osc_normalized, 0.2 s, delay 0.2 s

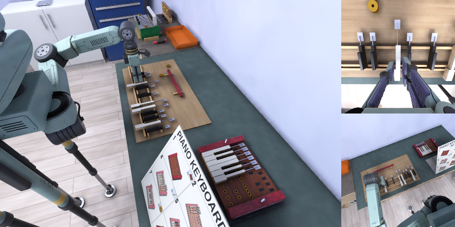R 529 320 79, 0 0 -100, 0 -100 0, 19. Base. Camera 497 -503 641, 16 66 -73, 96 -28 -4

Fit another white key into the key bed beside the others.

[0.000, 0.000, -0.063, 0.000, 0.000, 0.000, 0.68, 0.000, 0.000, 0.000]
